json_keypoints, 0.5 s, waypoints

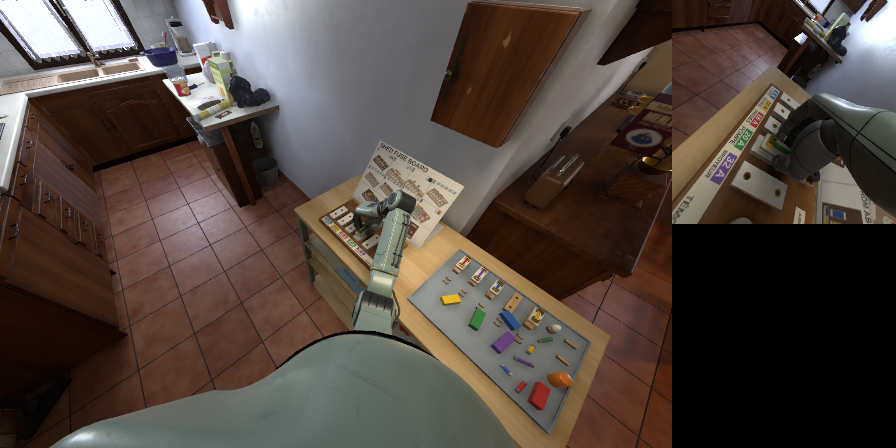R 703 103 887, 0 0 -100, 54 84 0, 22, tips 19 35 148, 30 76 149, 9 75 150, -14 51 67. Base. Camera 102 24 1614, 62 21 -76, 32 -95 0
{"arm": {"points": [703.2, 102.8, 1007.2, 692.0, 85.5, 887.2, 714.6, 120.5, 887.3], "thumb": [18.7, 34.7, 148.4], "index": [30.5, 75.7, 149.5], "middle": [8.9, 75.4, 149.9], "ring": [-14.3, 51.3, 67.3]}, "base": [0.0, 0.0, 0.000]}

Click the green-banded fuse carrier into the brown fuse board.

{"arm": {"points": [703.5, 102.9, 989.0, 696.1, 91.8, 869.0, 710.7, 114.4, 869.0], "thumb": [20.7, 64.7, 138.4], "index": [29.3, 63.7, 146.4], "middle": [7.3, 56.6, 141.1], "ring": [-14.3, 51.3, 67.2]}}
